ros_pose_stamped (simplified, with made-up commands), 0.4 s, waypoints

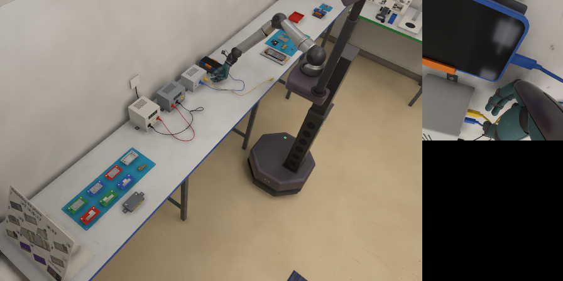R 632 213 60, 30 95 -7, -17 -2 -98, 16, tips 14 31 124, 23 62 125, 6 62 126, -10 40 66, -22 40 59. Base. Camera -261 1720 1612, 30 -53 -79, -82 -57 8
pose: {position: {x: 0.6325, y: 0.2127, z: 0.0597}, orientation: {x: -0.711, y: 0.169, z: -0.048, w: 0.681}}
gripper: {position: 0.0159}
thumb: {thumb_x: 0.0144, thumb_y: 0.0311, thumb_z: 0.1240}
index: {index_x: 0.0234, index_y: 0.0621, index_z: 0.1254}
middle: {middle_x: 0.0064, middle_y: 0.0618, middle_z: 0.1256}
ring: {ring_x: -0.0101, ring_y: 0.0400, ring_z: 0.0662}
little: {little_x: -0.0216, little_y: 0.0396, little_z: 0.0589}
base: {forward: 0.0000, left: 0.0000, turn_left: 0.000}

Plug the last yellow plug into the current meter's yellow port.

pose: {position: {x: 0.5903, y: 0.2093, z: 0.0764}, orientation: {x: -0.651, y: 0.333, z: -0.209, w: 0.649}}
gripper: {position: 0.0161}
thumb: {thumb_x: 0.0138, thumb_y: 0.0311, thumb_z: 0.1231}
index: {index_x: 0.0234, index_y: 0.0620, index_z: 0.1254}
middle: {middle_x: 0.0063, middle_y: 0.0617, middle_z: 0.1256}
ring: {ring_x: -0.0101, ring_y: 0.0400, ring_z: 0.0663}
little: {little_x: -0.0206, little_y: 0.0386, little_z: 0.0599}
base: {forward: 0.0002, left: 0.0000, turn_left: 0.000}
